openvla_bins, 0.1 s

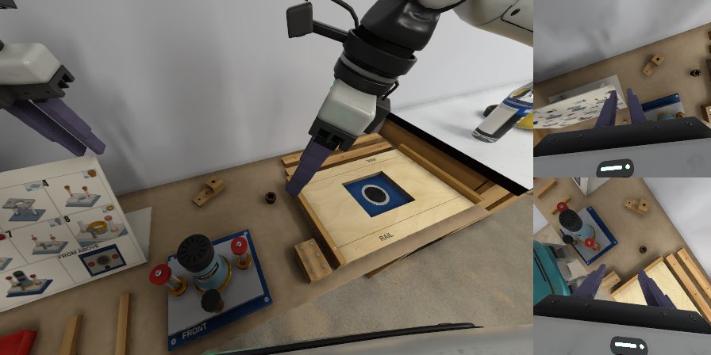R 64 -11 326, -24 58 78, 41 -66 63, 76. L -350 -59 347, -4 51 86, 98 -14 13, 23. Base. Head -6 47. Camera 514, 0 -68 -73

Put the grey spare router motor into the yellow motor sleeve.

135 123 129 128 128 128 151 128 128 128 128 128 128 47 128 128 128 128 128
